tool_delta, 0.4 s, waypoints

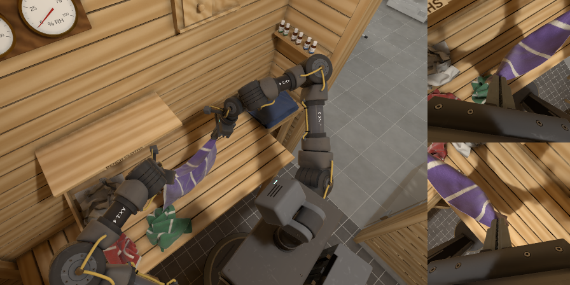R 18 847 566, -37 93 -4, -12 -1 99, 2. L -168 847 379, 5 93 37, 99 0 -14, 3. Base. Camera 1189, 2 85 53, 100 -2 0

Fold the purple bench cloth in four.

R500501501500500500498 L500499501500500500498 B500500500
